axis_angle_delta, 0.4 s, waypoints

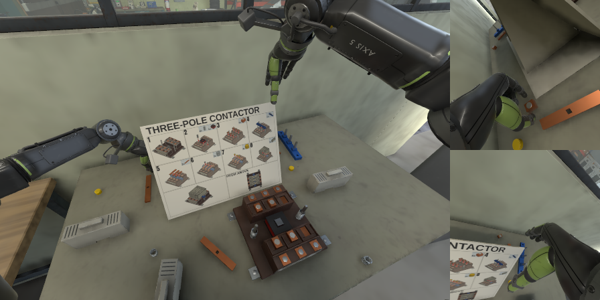R 580 -80 325, 0 0 -100, 100 0 0, 96, tips 15 -12 123, 21 106 124, 4 106 125, -13 107 122, -28 104 102. L 503 306 25, 0 0 -100, -39 92 0, 22, tips 15 -21 124, 16 -73 125, 6 -43 74, -10 -40 66, -22 -39 59. Base. Camera 106 9 536, 71 7 -70, 9 -100 0

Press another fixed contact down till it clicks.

right position: 0.0 0.0 0.0
left position: -0.1 0.2 3.8; rotation: -0.41 0.83 0.36 11.8; gripper: 2.3; thumb: 0.0 0.0 0.0; index: 0.0 -0.1 0.0; middle: 0.0 0.0 0.0; ring: 0.0 0.0 -0.1; little: 0.0 0.0 0.0
base: 0.0 0.0 0.0
